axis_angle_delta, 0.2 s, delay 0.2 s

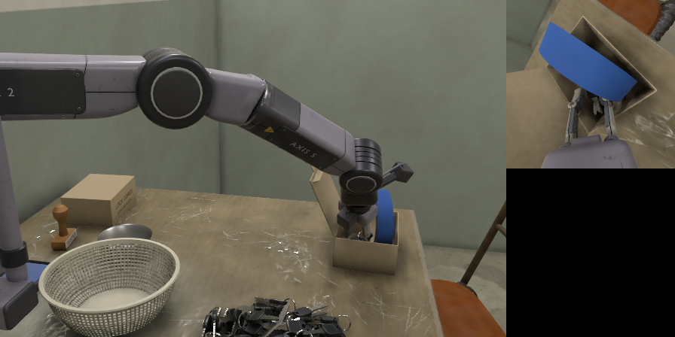R 429 -531 42, 57 -2 -82, -48 -82 -30, 25. Camera -337 -509 437, 92 19 -35, 20 -98 0

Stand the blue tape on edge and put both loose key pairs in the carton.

position: 0.0 0.0 5.8; rotation: 0.99 0.03 -0.13 0.1; gripper: 2.5
